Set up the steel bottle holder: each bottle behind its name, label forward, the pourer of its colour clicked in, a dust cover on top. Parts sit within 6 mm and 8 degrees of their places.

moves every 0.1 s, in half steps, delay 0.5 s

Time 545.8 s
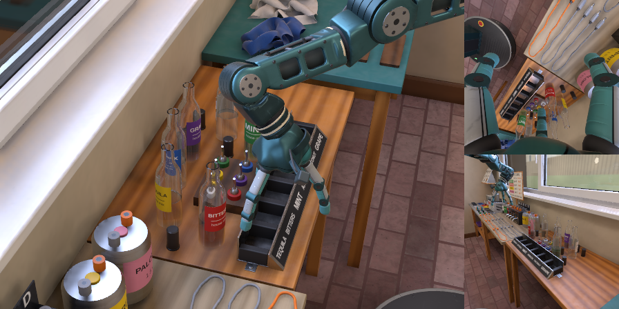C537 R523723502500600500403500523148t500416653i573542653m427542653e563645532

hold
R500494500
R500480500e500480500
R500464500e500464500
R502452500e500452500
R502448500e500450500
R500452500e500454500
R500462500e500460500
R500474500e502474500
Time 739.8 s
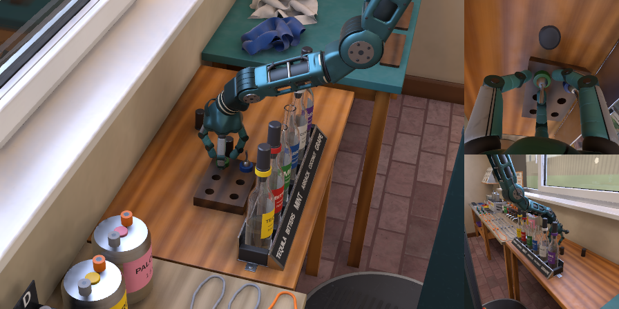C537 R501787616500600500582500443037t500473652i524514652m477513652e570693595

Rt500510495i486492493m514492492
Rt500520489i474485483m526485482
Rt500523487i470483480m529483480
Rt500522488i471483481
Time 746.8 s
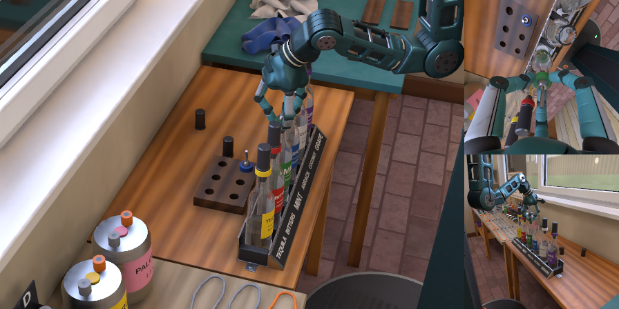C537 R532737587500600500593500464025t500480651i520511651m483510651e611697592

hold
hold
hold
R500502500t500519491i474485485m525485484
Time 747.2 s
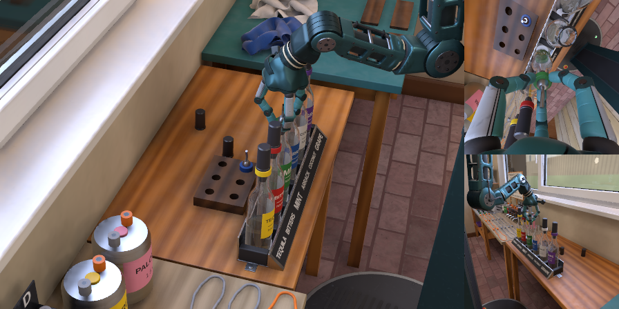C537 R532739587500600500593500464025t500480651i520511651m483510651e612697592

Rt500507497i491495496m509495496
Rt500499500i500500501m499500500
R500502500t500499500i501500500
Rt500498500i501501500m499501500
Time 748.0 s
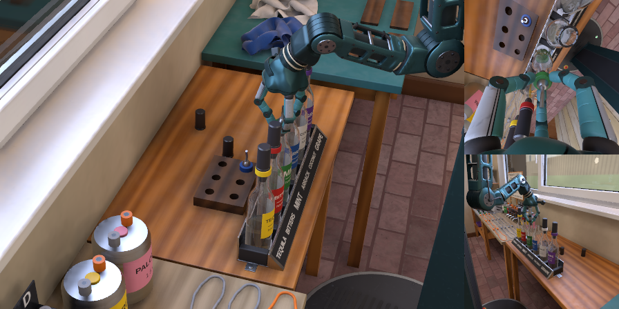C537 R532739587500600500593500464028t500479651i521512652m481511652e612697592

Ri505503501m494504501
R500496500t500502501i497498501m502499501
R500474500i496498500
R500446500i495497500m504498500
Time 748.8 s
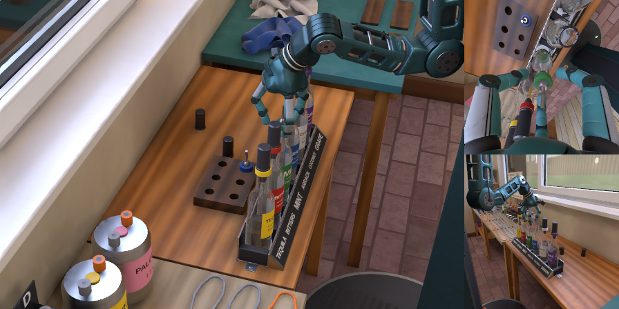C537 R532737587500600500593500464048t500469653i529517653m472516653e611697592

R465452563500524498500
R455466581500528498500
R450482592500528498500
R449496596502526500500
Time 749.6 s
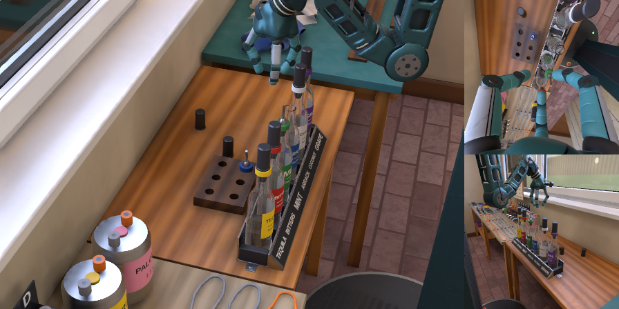C537 R522712605500600499583500444043t500470652i526515653m474515653e586698591

R447524594502522500500
R447526594501524502500
R450526592501524502500
R451526589501522502500
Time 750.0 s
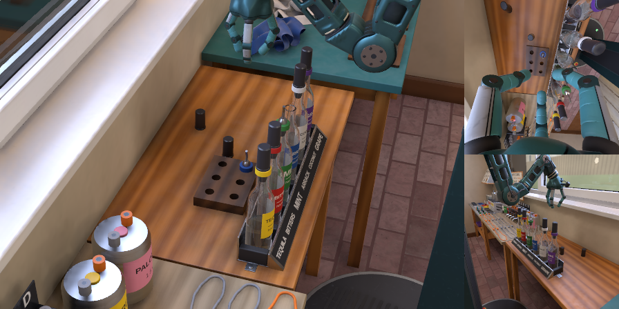C537 R511715627500600499572499431043t500470652i526515653m474515653e575695598

R458522574504518501500
R470516552504512501500
R483510527501506502500
hold
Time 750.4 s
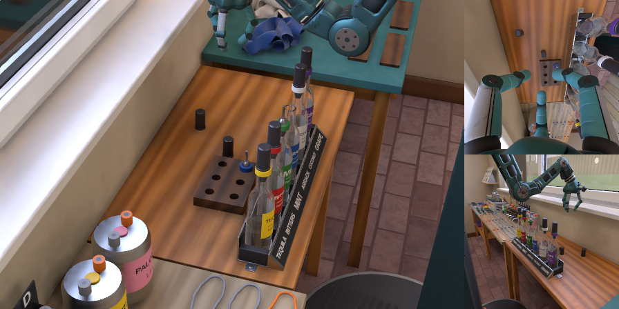C537 R501719645500600499560499420043t500470652i526515653m474515653e564689607

hold
R500500498502500500500
hold
R500502500
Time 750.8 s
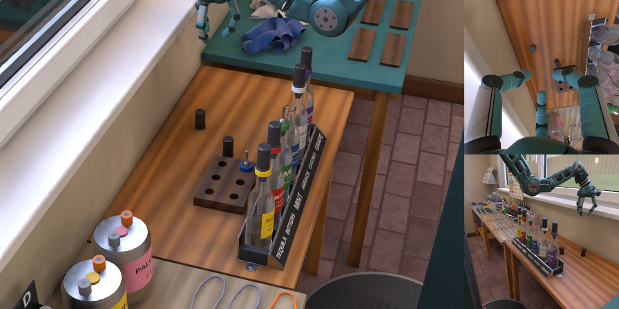C537 R493724660500600499551499414043t500470652i526515653m474515653e557684613

R500510500e500510500
R500522500e500524500
R500536498e500536500
R500548500e500542498
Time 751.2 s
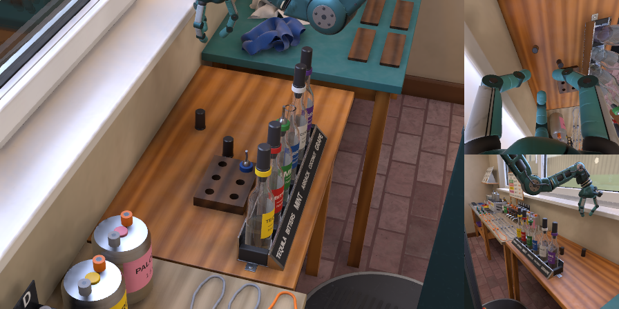C537 R493724660500600500550500414043t500470652i526515653m474515653e557684613

R500552500e502544499
R500548500e500542500
R500540500e500540500
R500538500e500540500
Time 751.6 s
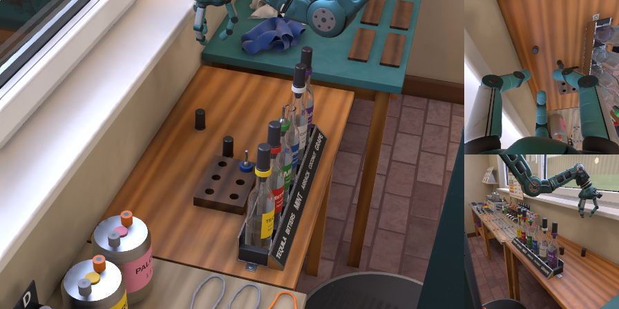C537 R493728660500600500550500414043t500470652i526515653m474515653e557689613

R500540500e500540500
R500540500e500540500
R500534500e498540500
R500522500e498536501
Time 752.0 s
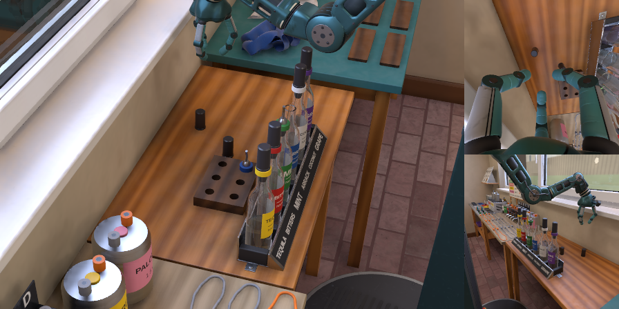C537 R493739660500600500550500414043t500470652i526515653m474515653e558698613

hold
hold
R500500500
hold
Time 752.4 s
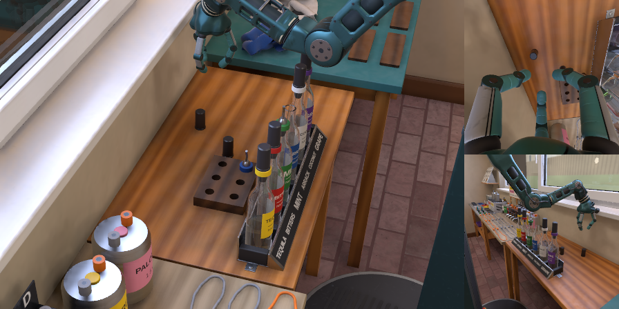C537 R493747660500600500550500414043t500470652i526515653m474515653e558707613

hold
R493520502500504500500
R484542506500508500500
R479564511500510500500
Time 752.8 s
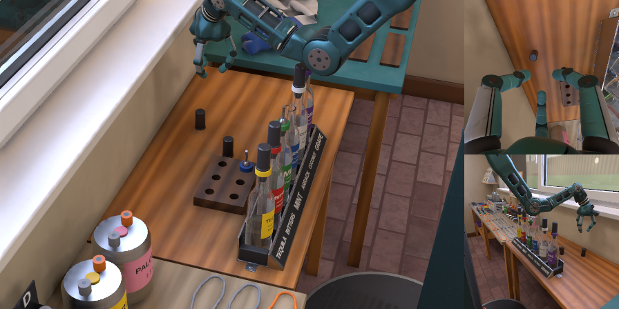C537 R493748660500600500550500414043t500470652i526515653m474515653e557709613

R476580514500510500500
R478590513500502500500
R484588513501494502500
R494572509501490502500
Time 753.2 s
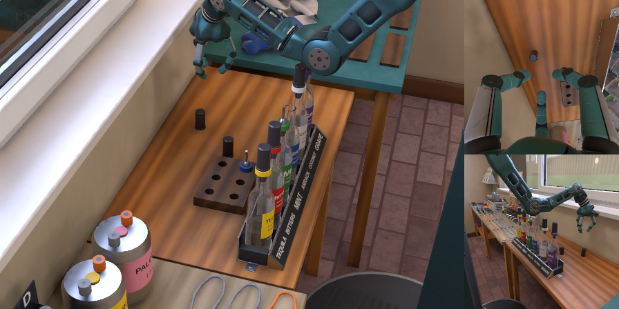C537 R492753660500600500548500412043t500470652i526515653m474515653e556709613

R499550504501490502500
R500526500
R500508500500498500500
hold
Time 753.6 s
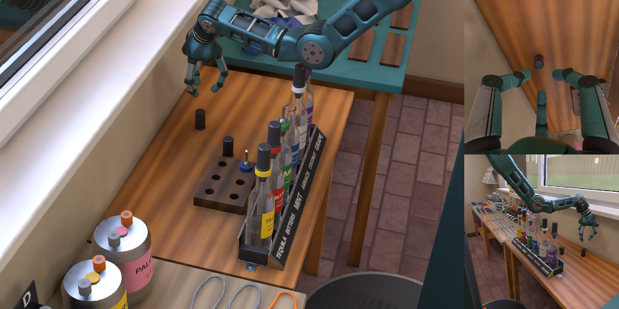C537 R487772663500600499546499411043t500470652i526515653m474515653e552705616

hold
hold
hold
hold
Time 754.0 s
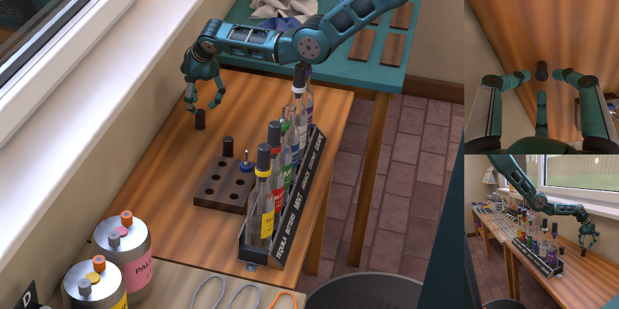C537 R487779664500600500550500413043t500470652i526515653m474515653e551704617

R501520502t500504500i496497500m505497500
R501542504
R499548504t500504500i495497500m505497500
R500542502t500504500i495497500m505497500
R500524500t500504500i495497500m505497500
Rt500504500i495497500m505497500
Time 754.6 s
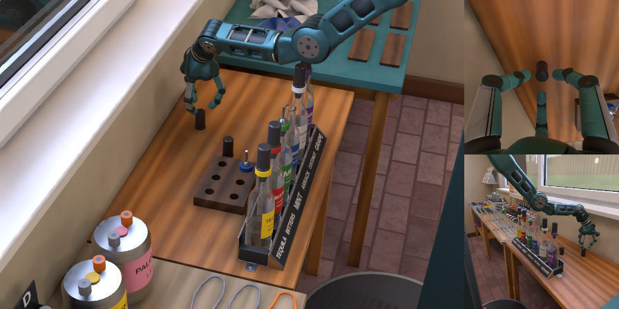C537 R487779664500600500550500414043t500470652i526515653m474515653e551704617

Rt500504501i498499500m505497500
R502500499t500504500i500500499m501500499
Rt500505500i500500499
Rt500502499i496498498m504498498
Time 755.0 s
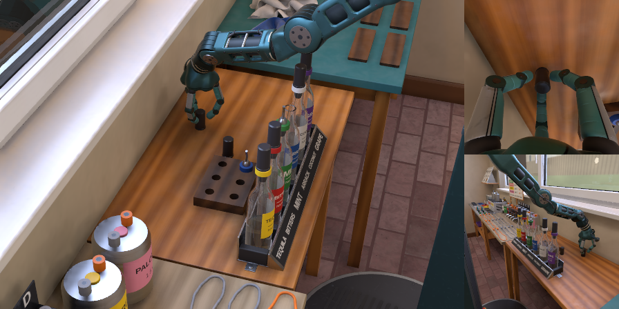C537 R487789664500600500550499414029t500476652i519511653m481511653e545698621

Rt500511495i483490492m518490491
Rt500520489i471483482m530483481
Rt500521488i471483481m530483480
Rt500518490i473485483m527485483
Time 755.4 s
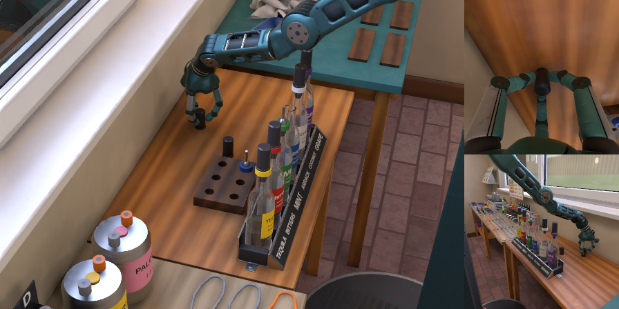C537 R487789664500600500550500414025t500481653i519511653m482510653e546698620

R500496500
R498478501m527485483
R500458502m527485483
R502438499500504500500
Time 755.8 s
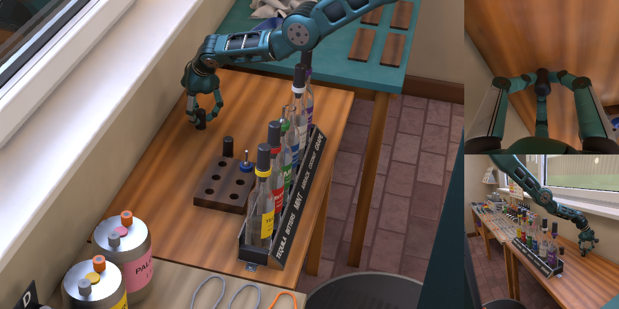C537 R487789664500600500550500414021t500483651i518510652m484509652e546698620

R503426497500508500500t500519490i471485482m529484481
R503434495500514500500t500521488i469483479m532483478
R505450495500522500500t500524486i466481475m535481474
R508462494500528500500t500525485i464481473m536481473
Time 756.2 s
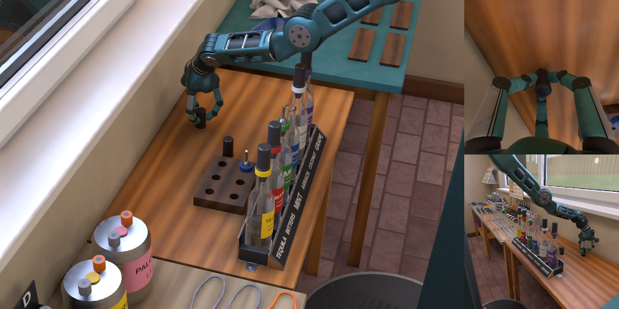C537 R487785664500600500550500414021t500483651i518510652m484509652e549702618

R510466492500532498500i464481473m536481473
R517472490499532498500i464481474m536481473
R519478488500530500500i464481474m536481473
R519486488500526500500i464481474m536481473
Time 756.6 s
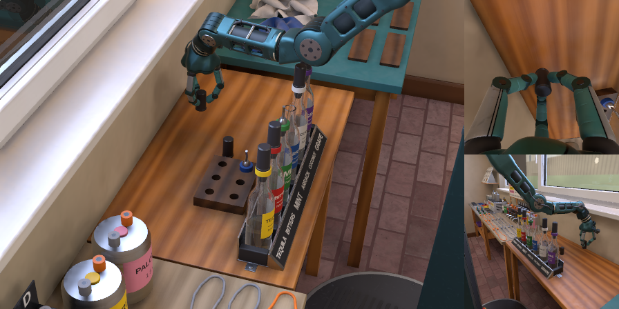C537 R488770663499600500541500409020t500483651i518510652m484509652e553706615

R515490489500518498500i464481474m536481473
R508494494499510498500t500519490i470485480m531485480
Rt500517491i473486483m528487483
R500500502500500500500i472486483m528487483
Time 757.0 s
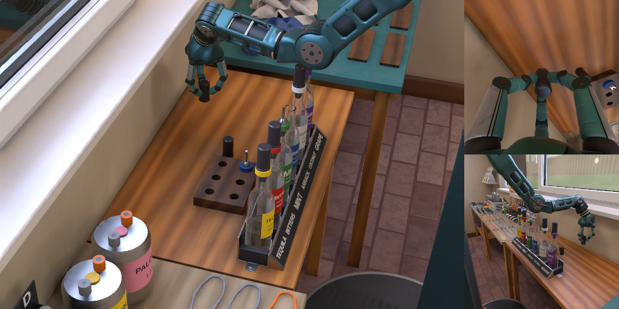C537 R491764662499600500521500402020t500483651i518510652m484509652e554707613

Ri472487483m528487482
R500498500i472487483m528487482
R500492500i472487483m528487482e500490500
R498478500i472487483m528487482e500476500
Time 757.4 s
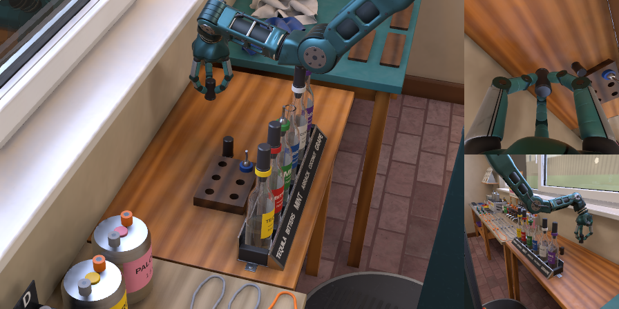C537 R493762660500600500509500400021t500483651i518510652m484509652e554708612

R500462500i472487483m528487482e500464500
R500452500i472487483m528487482e500458500
R500448500i472487483m529487482e500456500
R500454500i472487483m529487482e500458500
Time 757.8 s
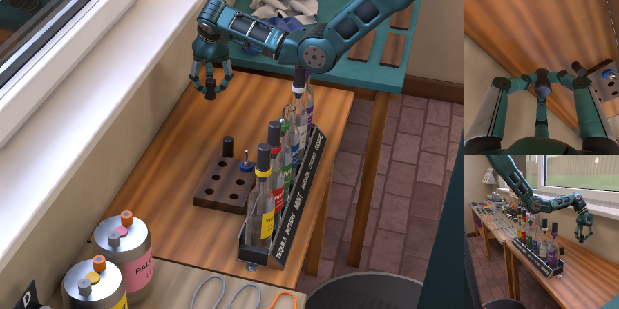C537 R493762660500600500509500400021t500483651i518510652m484509652e554707612

R500458500i472487483m529487482e500460500
R500460500i472487483m529487482e500460500
R500460500i472487483m529488483e500460500
R500462500i472488483m529488483e500460500
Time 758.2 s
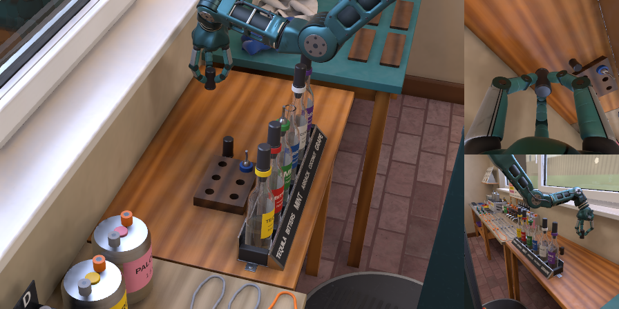C537 R493750660500600500509500400021t500483651i518510652m484509652e554698612

R500466500t500517492i471488483m529488483e500460500
R500476500i471488483m529488482e500462500
R500490500i471488483m529488482
Rt500517491i471488483m529488482
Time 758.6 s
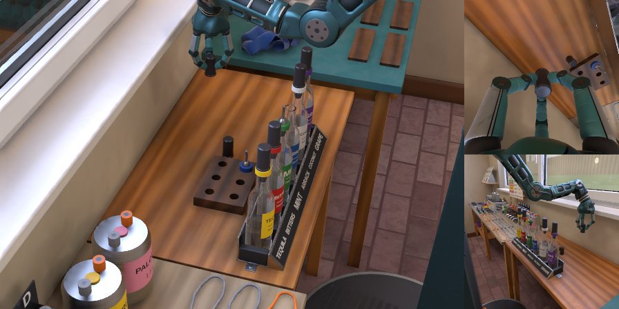C537 R493741660500600500509500400021t500483651i518510652m484509653e554689612

Ri471488483m529488482
Ri471488483m529488482
R500498500i471488483m529488482
R503496495500498500500i471488483m529488482
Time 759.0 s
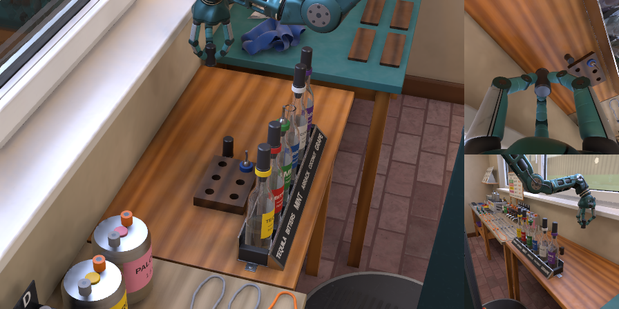C537 R493737660500600500509500400021t500483652i518510652m484509653e554682612

R515488475500490500500i471488483m529488482
R527480451500482500500i471488483m529488482
R539472429500474500500i471488483m530488482
R547466413500468500500t500519490i468486480m532486479
R550464408500464500500t500522487i465485476m535485475
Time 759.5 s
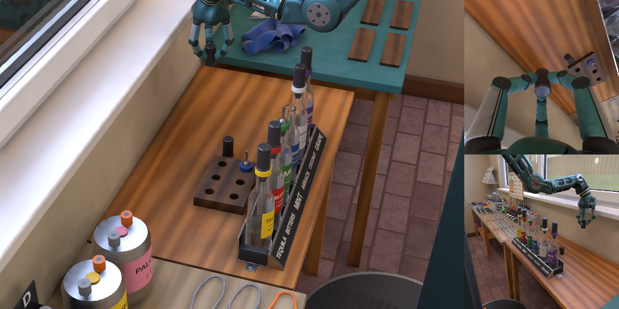C537 R493737660500600500509500400021t500483652i518510652m484509653e554683612

R550466408499464498500t500524486i463483473m538483472
R550466408499464498500i463483473m538483472
R548466407498464500500i463483473m538483472
R548468407499466498500i462483473m538483472
